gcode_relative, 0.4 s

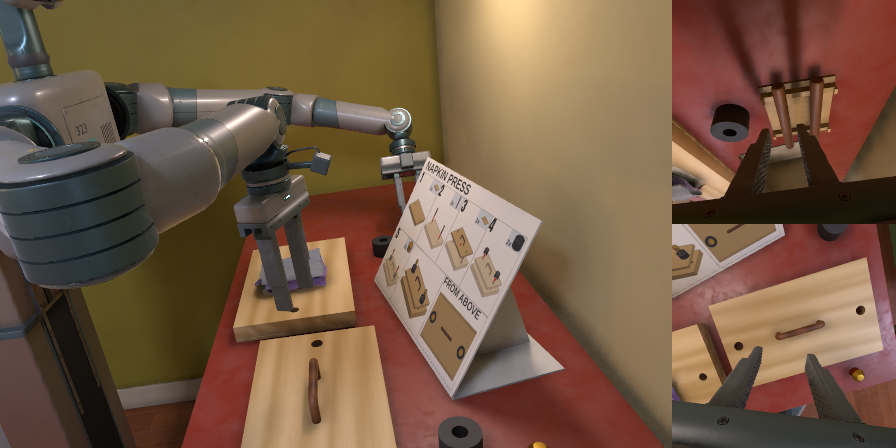R 466 -253 188, 5 -2 -100, -42 -91 0, 59. L 732 263 74, 0 -59 -81, 100 0 0, 35. Base. Camera 557 -965 565, -2 93 -36, 99 -3 -14

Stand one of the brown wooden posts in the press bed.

T2 G91 G1 X-0.3 Y-3.2 Z-32.5
